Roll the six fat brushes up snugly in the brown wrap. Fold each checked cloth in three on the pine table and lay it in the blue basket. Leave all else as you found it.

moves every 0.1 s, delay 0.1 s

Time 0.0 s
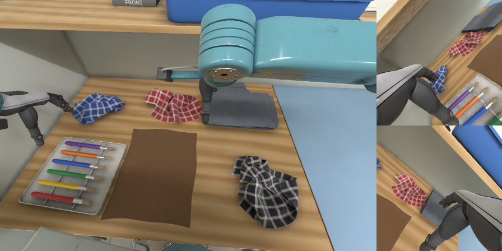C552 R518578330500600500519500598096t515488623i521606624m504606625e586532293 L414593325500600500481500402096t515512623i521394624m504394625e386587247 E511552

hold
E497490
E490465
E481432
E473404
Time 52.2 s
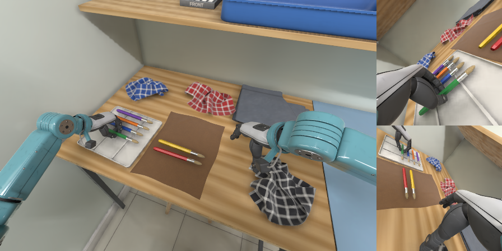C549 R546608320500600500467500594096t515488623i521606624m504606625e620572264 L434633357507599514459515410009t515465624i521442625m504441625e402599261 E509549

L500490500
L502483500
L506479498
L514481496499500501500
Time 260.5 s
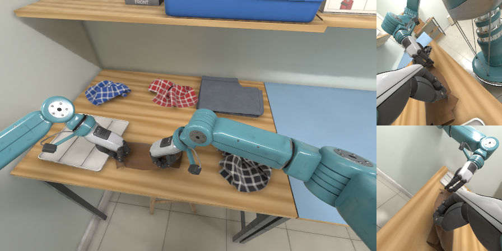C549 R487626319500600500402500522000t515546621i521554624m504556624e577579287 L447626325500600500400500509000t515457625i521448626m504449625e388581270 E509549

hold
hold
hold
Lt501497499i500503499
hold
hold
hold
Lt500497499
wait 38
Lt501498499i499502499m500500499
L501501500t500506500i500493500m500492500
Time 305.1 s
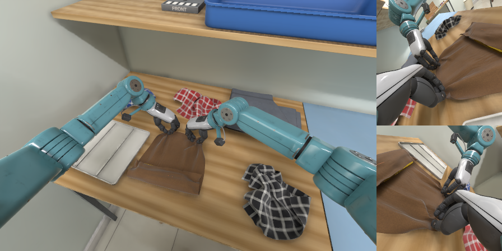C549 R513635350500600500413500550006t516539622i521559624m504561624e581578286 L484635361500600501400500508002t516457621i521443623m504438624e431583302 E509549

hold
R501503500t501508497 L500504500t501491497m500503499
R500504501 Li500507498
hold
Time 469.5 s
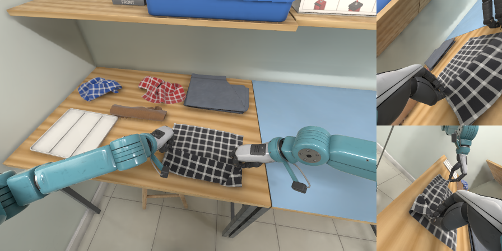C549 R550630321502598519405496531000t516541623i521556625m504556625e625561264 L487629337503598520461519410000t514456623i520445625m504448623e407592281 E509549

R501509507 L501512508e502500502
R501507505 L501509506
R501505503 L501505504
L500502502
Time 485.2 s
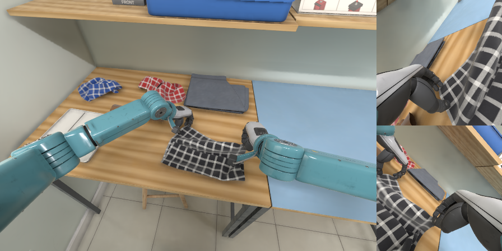C549 R553617333504597525515475596000t516541622i522556625m504555624e615573269 L500637366501600502435502424036t515479625i521428626m504428625e429584300 E509549

hold
L499501500
L499503500
L500504500
L500504500
R500500500 L500505500
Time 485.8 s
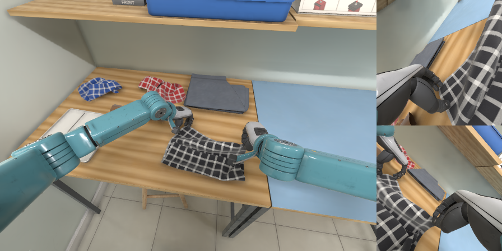C549 R553617333504597525515475596000t516541622i522556625m504555624e615573269 L500637366501600502435502424037t514479625i521428626m504428625e429585301 E509549

hold
Lt501499499
L499504500
hold
Lt502499500
hold
Li499500500
Lt501498501i499502500m500502500
L499504499t501497500i500503500
Lt501489498i500508498m500504499
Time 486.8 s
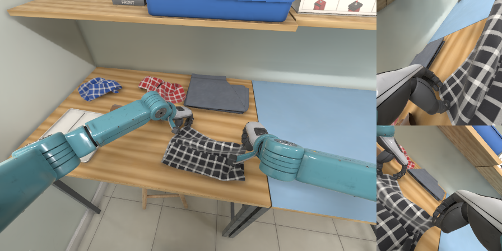C549 R553617333504597525515475596000t516541622i522556625m504555624e615573269 L500637366501600502435502424036t515479624i521429626m504429625e429585301 E509549

Lt502482496i500512497m500506498
Lm500506498
L499503499t501489498i500507499m500505499
L499503499t500498500i500502500
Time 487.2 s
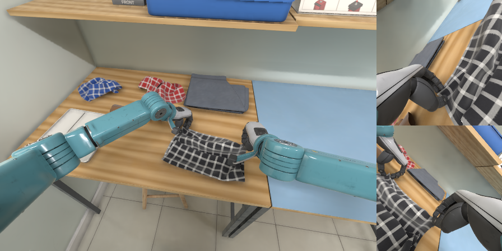C549 R553617333504597525515475596000t516541622i522556625m504555624e615573269 L500638366501600502435502424010t517463621i521440623m504435623e429585300 E509549

L499503499t499503501i500500501m500501501
L499504499t499505502i500498501
L499505499499500501500t499505502
Lt499505502i500497501m500500501
Lt499506502i500497502
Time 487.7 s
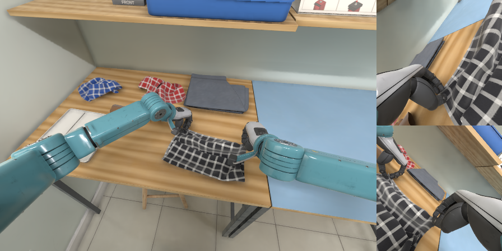C549 R553617333504597525515475596000t516541622i522556625m504555624e615573269 L500638366501600502435502424010t516464622i521441623m504437624e429585300 E509549

L499505499
Lt500506501i500496501m500499501
L498505498t500507502i500494501m500497501
Lt500507502i500493501m500496501
Lt500507502i500494502m500496501
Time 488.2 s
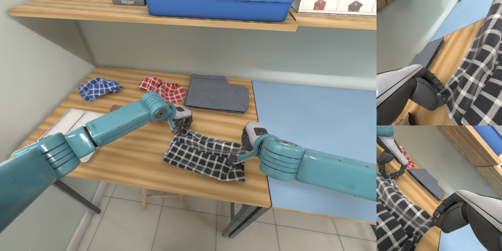C549 R553617333504597525515475596000t516541622i522556625m504555624e615573269 L500637366501600502435502424016t515467623i521437625m504436625e429585300 E509549

Lt500508501i501495501
Lt500506502i501497501m500499501
Lt500506501
L498505498t500502501i500501500m500502500
Lt500497499i500503499
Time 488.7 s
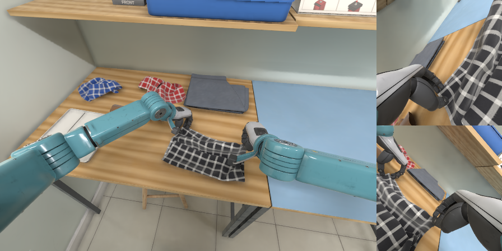C549 R553617333504597525515475596000t516541622i522556625m504555624e615573269 L500637366501600502435502424021t515470624i521435625m504434626e428585300 E509549

L498505498t501490497i499507498m500504498
Lt501484495i499510497m500505498
Lt501486496i499509498
Li500506498m500503499
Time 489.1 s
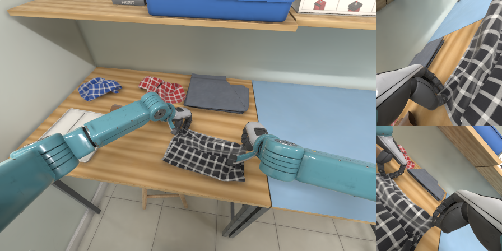C549 R553617333504597525515475596000t516541622i522556625m504555624e615573269 L500638365501600502435502424002t516458620i520443623m504439623e428585300 E509549

L499504498t501494499i500505499m500502500
Lt501494498m500502500
hold
L499505499t500497499i500504499
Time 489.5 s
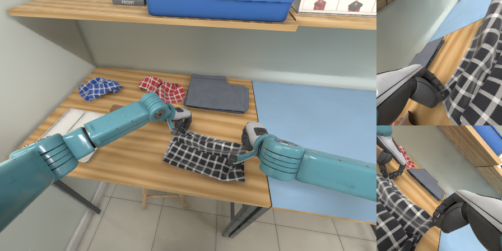C549 R553617333504597525515475596000t516541622i522556625m504555624e615573269 L500638365501600502435502424000t516457621i521443624m504442623e428585300 E509549

Lm500501500
L499505498t500495499i500505499
Lt500493498i500507498m500502500
L498505498t500492497i500508498m500502500
L498505497t501491496m500503499
Li499509497
hold
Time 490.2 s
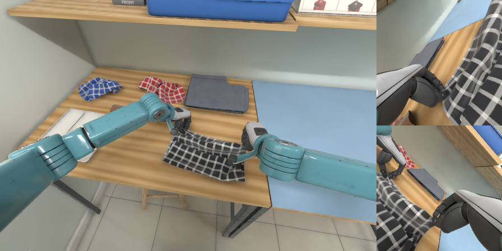C549 R553617333504597525515475596000t516541622i522556625m504555624e615573269 L499638365501600502435502424000t516457622i521443624m504444623e427585300 E509549

L498506498
L498505498i500509497
L497505498
L498505498
hold
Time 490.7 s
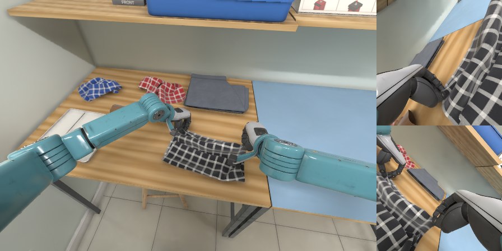C549 R553617333504597525515475596000t516541622i522556625m504555624e615573269 L499638365501600502435502424000t516457621i521443624m504444623e427585299 E509549

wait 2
L498503498499499501500t501489496m500502500
L498500498i499510497
L498495499499498501500
L497490499499497501500t501488496m500503499
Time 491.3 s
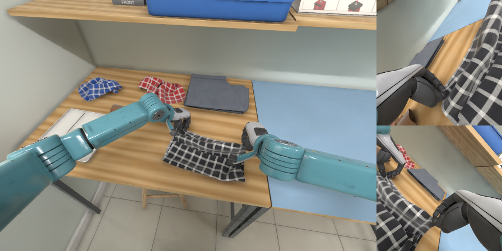C549 R553617333504597525515475596000t516541622i522556625m504555624e615573269 L498637364501600501436501423000t516458622i521443625m504444624e426585299 E509549

R500501501500501500500 L497486499500496500500i500511496
L497487498500495500500t501487495
L497489497501495499500m501503499
R501501500 L496490496502495499500t501487495
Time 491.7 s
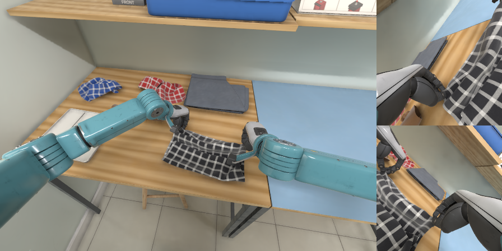C549 R553617333504597525516475596000t516541622i522556625m504555624e615573269 L497631363501600501442502419000t516457622i521443625m504445624e424584299 E509549

R501501500500501500500 L496492495502494499500i499512496
L496493495503494498500m500503499
L496493495503494498500
L495492495503494498500t501486494m500504498
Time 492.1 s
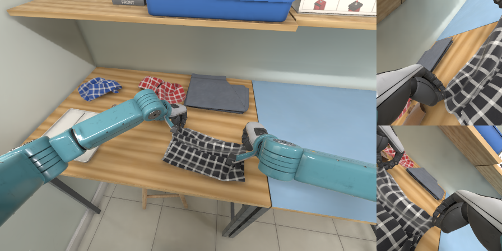C549 R553617333504597525517475595000t516541622i522556625m504555624e615573269 L496628361503600505448506415000t516457623i522444625m504445624e421586297 E509549

R500501501500501500500 L496492495503495499500i498512495
L496493495503495499500
L496492496503494498500
R500501500 L495493495503494498500m500503499
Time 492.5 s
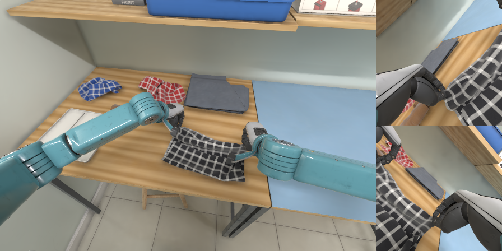C549 R553617333505597524517475595000t516541622i522556625m504555624e615574269 L494625359504599510455511411000t515457623i520443625m504446624e419587294 E509549

R500501500500501500500 L496494493503494499500
L496494493503494499500
R500500501 L496495492503495498500
L496496491503495499500
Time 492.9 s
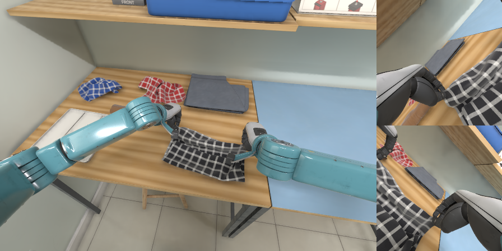C549 R553618333505597524518475595000t516541622i522556625m504555624e614574269 L492622357506599515464516408000t515457623i520443625m504446624e416589292 E509549

R500501501500501500500 L497496490503495499500
L497496490503494499500
L496496491503495499500e495503495
L497497493503496499500e496502496
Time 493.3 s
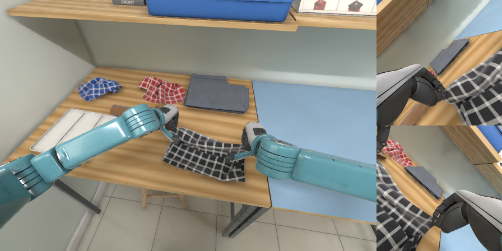C549 R553618334505597524519475595000t516541622i522556625m504555624e614574269 L491620353506598520471521406000t515457623i520443625m504446624e415591289 E509549

L498498495502497499500e498502497
R501500500 L499499496501498500500e499502498
L499500498501499500500e500501499
L500500499
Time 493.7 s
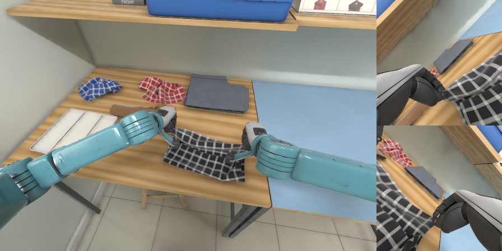C549 R553618333505597524519475595000t516541622i522556625m504555624e614574269 L490619351506597523475524406000t515457623i520443625m504446624e414591288 E509549

hold
hold
hold
hold
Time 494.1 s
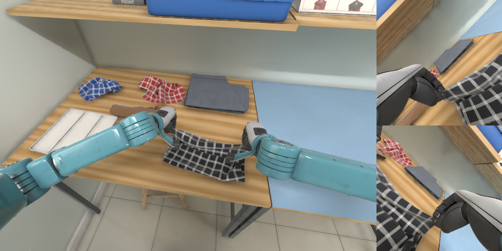C549 R553618334505597524519475595000t516541622i522556625m504555624e614574269 L490619351506597523475524406000t515457623i520443625m504446624e414591288 E509549

R499501499501501500500 L500500499
R499502497502501500500 L499501498502500500500
R499503494503501499500 L498502496504500499500
R499504492504501499500 L498503494505500498500
R498505490505501499500 L497504492505500498500
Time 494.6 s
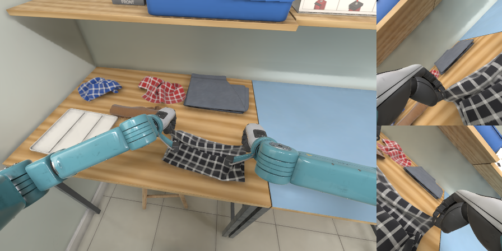C549 R553619332506596528520471593000t516541622i522556625m504555624e614576268 L489620349507596528476529407000t515457623i520443625m504446624e412592285 E509549

R499506489506502498500t501513495 L497504492506501499500
R499506489506502498500 L497504492506501499500
R498506489506502498500e497507497 L497504491506500498500
R498506489506502499500i498488496 L498505491507500498500
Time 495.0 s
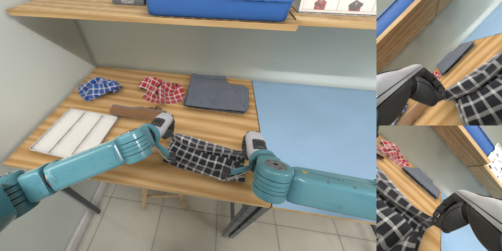C549 R553621328509593536522463590000t516542622i522556625m504555624e613580266 L488621347509593535475536410000t515457623i520443625m504446624e409594280 E509549

R498506490506501499500 L498506491507501498500
R498507490506501498500m500497499 L497507492506500498500
R498509491507501498500t502514495m500496499 L497508492506500498500
R498510492507500498500 L498510492506500498500
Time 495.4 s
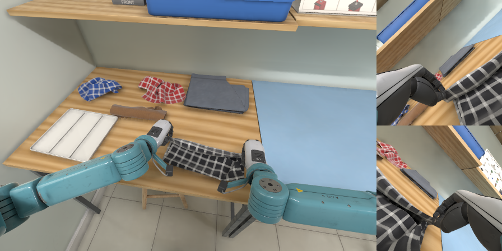C549 R552624324512589544523455586000t515541623i521556625m504555624e611584264 L487624343512589544477545414000t515457623i520443625m504446624e406597274 E509549

R498510491506500498500t502515494i500488495 L498511492507500498500
R498510492506500499500i499487495m500496498 L497511493507500499500
R498510492506500499500i499487495 L497511493506500499500
R499509492506500498500 L498510493505500498500
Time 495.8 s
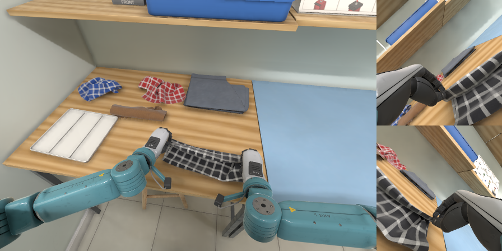C549 R551628321513584552522446581000t515541623i521556625m504554624e610588261 L486628340514584552478554419000t515457623i520443625m504446624e405599267 E509549

R499508493505500498500 L499508493505500498500
R499506495504500499500 L499506495504500499500
R499504497 L499504497503500499500
R500502499501500500500 L500502499e499499500
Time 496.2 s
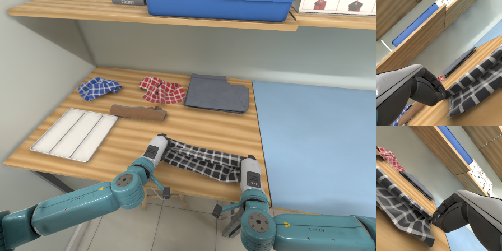C549 R551631318515580558521440577000t515541623i521556625m504554624e609590259 L486631338516580558479560423000t515457623i520444625m504446624e405601263 E509549

hold
hold
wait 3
Rt501509496i500491496m500499499 Lt501492497i500508497m500501500
Rt500498500i500500499m500504500 Lt500503500i501500499m500495501
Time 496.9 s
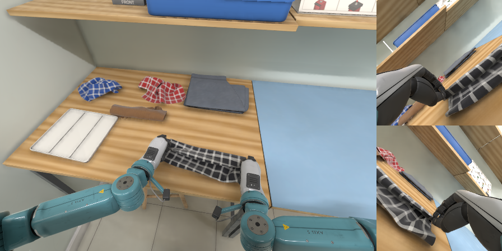C549 R551631318515580558521440577000t515541623i521556625m504554624e609591259 L486631338516580558479561423000t515457623i520443625m504446624e405601263 E509549

Rt500491502i500506500m500507501 Lt500511502i501495500m500492501
Rt499490502i500507500m500507501 Lt500512502i501494500m500492501
Rt500491502
Rt500496500 Lt500504500m500499500
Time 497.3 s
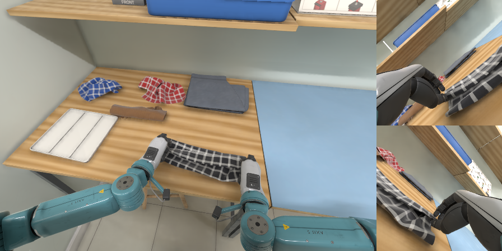C549 R551631318515580558521440577015t515532624i521562625m504562625e609591259 L486631338516580558479561423016t515468624i521438625m504437625e405601263 E509549

Rt500499500 Lt500501500
hold
hold
R499498499498500500500e501497504 L500497499498500501500
R499494499496500501500 L500494499496500502500
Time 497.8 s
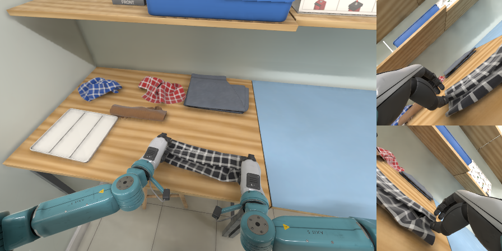C549 R551631318515580557521441578017t515531624i521563625m504563625e609590260 L486631338516580557479560423017t515469624i521437625m504438625e404600264 E509549

R500489498493500502500 L500489498493500502500
R500487498491500503500 L501485498490500503500
R497487502489499503500 L504486500488502504500
R494490507487498502500 L508490503487503505500
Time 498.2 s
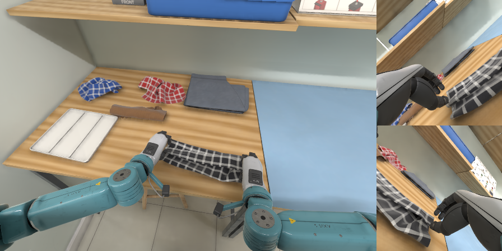C549 R550627317512586549522450584017t515531624i521563625m504563625e611587262 L486626337513587548477550417017t515469624i521437625m504438625e404598270 E509549

R492494510486497502500 L511494505487504505500
R491496512486497503500e497488515 L514496507487505505500
R491496513486498503500 L514497508486505505500
R490496514486497503500 L514497508486505505500
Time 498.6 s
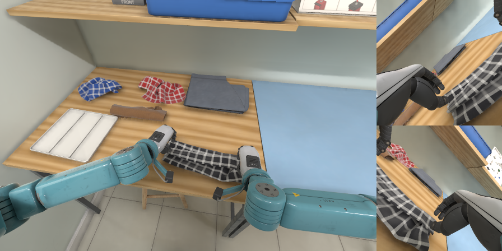C549 R546624321507596528520471594017t515531624i521563625m504563625e609582268 L491624339508596527467528410017t515469624i521437625m504438625e410595280 E509549

R491497514486497503500 L514497507487505505500
R491497513487497503500 L513497507487505505500
R491497512488498503500 L512497507488504504500
R492498511489498503500 L511497506490504503500e515490519
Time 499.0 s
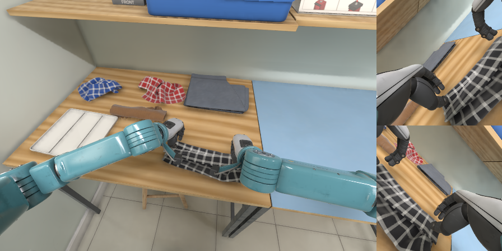C549 R542623326503599511517488598017t515531624i521563625m504563625e606579273 L496623341503599510460511409017t515469624i521437625m504438625e418592290 E509549

R494498508492498502500 L509498505493503503500
R497498505495499501500 L505499503495502502500
R498499502 L503499501
L500500500499500500500
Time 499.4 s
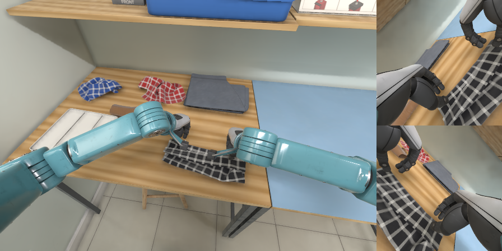C549 R540622328500600500515500599017t515531624i521563625m504563625e604578276 L499622342500600500456500410017t515469624i521437625m504438625e421589294 E509549

L500500500
hold
Rt500502500i500498500m500498500 Lt500498500i500502500m500501500
R499502501499499500500t500504499i500499500m500499500 L499502500t500495499
R497504503499498500500t501510497i499495499m500497499 L499504501499499500500t500498500i500501500
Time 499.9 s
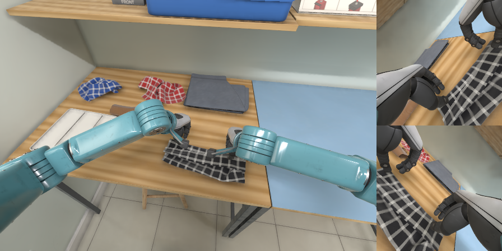C549 R540623328500600500515500599014t515533624i521562625m504561625e604578276 L499623342500600500456500410014t515467624i521439625m504438625e422589294 E509549

R495505505499497500500t500502500i499500500m500499500 L498507501499497501500t500496499i500502500m500501500
R493507507499496500500t501505499i500497499m500498499 L497509501499497501500t500501500i499500500
R491509508498495501500t501508497i500494498m500497499 L497512501499497501500
R491511509498495501500t500496501i500501501m500500501e493499505 L496513502498496500500i500499500
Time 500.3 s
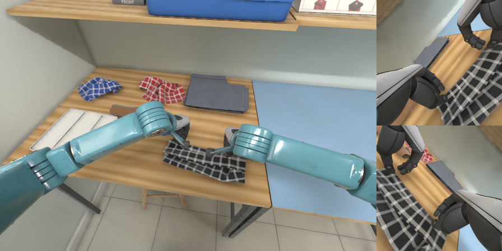C549 R537626331500600498509502600003t516540622i521558624m504559624e602578277 L498626342499600498460498408012t515466624i521439625m504439625e422590293 E509549

R492512509499495500500 L497513501498496500500
R493512507499496500500m500502501 L498512501
R495513503 L500512500
R498513501 L500510500
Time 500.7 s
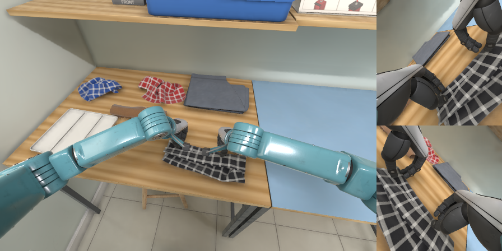C549 R534631334500600496504504600012t515534624i521561626m504560625e599579278 L497632343499600496463496407013t515467624i521439625m504439625e422592292 E509549

R499510501500499500500 L500508500
R500507501 L500505500
L500503500
hold
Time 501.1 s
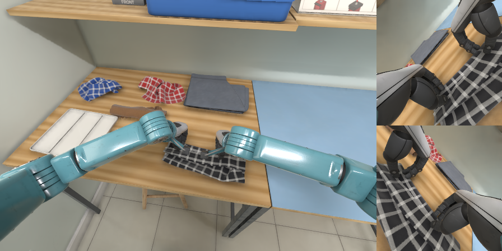C549 R534634334500600496503504600012t515533624i521561626m504560625e599580278 L497634343499600496463496407013t515467624i521439625m504439625e423593291 E509549

hold
hold
R499500499
R499501497 L500501500
R499502497 L500502500
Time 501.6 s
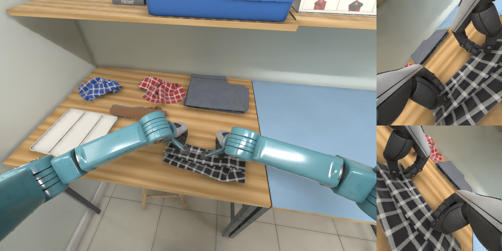C549 R534634334500600496503504600012t515533624i521561626m504560625e599581277 L497634343499600496463496407013t515467624i521439625m504439625e423593291 E509549

R500502499 L500502500
R500502500 L500502500
R500502500 L500502500
R500502500 L500502500
